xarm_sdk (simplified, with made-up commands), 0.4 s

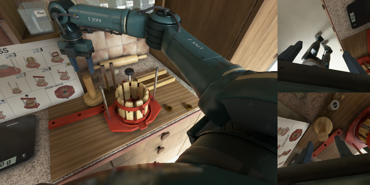R 587 -146 1100, 1 0 -100, -75 -66 -1, 58. L 282 281 1244, 0 0 -100, 65 -76 0, 110. Base. Head -38 45. Camera 94 -50 1407, 56 -44 -70, -61 -79 0
right.set_servo_cartesian([586.7, -145.7, 1100.0, -179.6, 0.0, -48.9])
right.set_gripper_position(448)
left.set_servo_cartesian([282.1, 281.1, 1244.1, -179.9, 0.0, 40.3])
left.set_gripper_position(850)
base.move(0.0, 0.0, 0.0)
head.move(-37.8, 44.6)

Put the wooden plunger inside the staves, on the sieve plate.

right.set_servo_cartesian([588.4, -145.0, 1087.8, -179.3, -0.2, -48.9])
left.set_servo_cartesian([282.0, 280.9, 1244.2, -179.9, 0.0, 40.3])
